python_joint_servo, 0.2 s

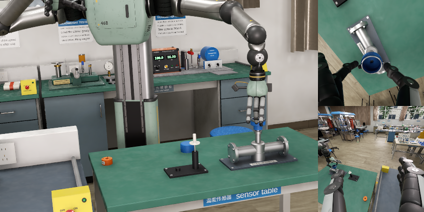R joints 65 58 -30 142 -61 -18 -156, 508 -77 1427, 68 67 -29, 71 -70 7, 126, tips 0 -75 145, 23 74 147, 0 74 147, -23 74 147. L joints 70 68 -86 53 -74 3 70, 468 656 980, -1 0 -100, -100 9 1, 60, tips 0 40 145, 23 -103 129, 0 -38 147, -23 -102 129. Torso joints 910. Base. Camera 2204 686 1437, -95 -23 -23, -22 97 -5
right.servo_j([1.126, 1.016, -0.528, 2.487, -1.064, -0.311, -2.731])
right.gripper.move(0.126)
right.move_thumb(0.000, -0.075, 0.145)
right.move_index(0.023, 0.074, 0.147)
right.move_middle(0.000, 0.074, 0.147)
right.move_ring(-0.023, 0.074, 0.147)
left.servo_j([1.215, 1.194, -1.507, 0.925, -1.283, 0.056, 1.221])
left.gripper.move(0.060)
left.move_thumb(0.000, 0.040, 0.145)
left.move_index(0.023, -0.103, 0.129)
left.move_middle(0.000, -0.038, 0.147)
left.move_ring(-0.023, -0.102, 0.129)
torso.move(0.910)
base.move(0.000, 0.000, 0.000)

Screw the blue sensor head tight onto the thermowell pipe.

left.servo_j([1.157, 1.191, -1.406, 0.909, -1.308, 0.021, 1.684])
left.gripper.move(0.061)
left.move_thumb(0.000, 0.041, 0.145)
